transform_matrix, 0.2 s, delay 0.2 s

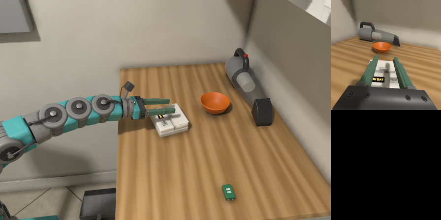R 659 240 1004, 95 21 -21, 22 -98 0, 45. Camera 561 -458 1570, 9 76 -64, 99 -12 0
matrix: 0.204 0.218 0.955 0.659 0.043 -0.976 0.213 0.240 0.978 -0.003 -0.208 1.004; gripper: 0.045

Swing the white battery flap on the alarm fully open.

matrix: 0.204 0.232 0.951 0.677 0.048 -0.973 0.227 0.247 0.978 -0.001 -0.209 0.981; gripper: 0.042
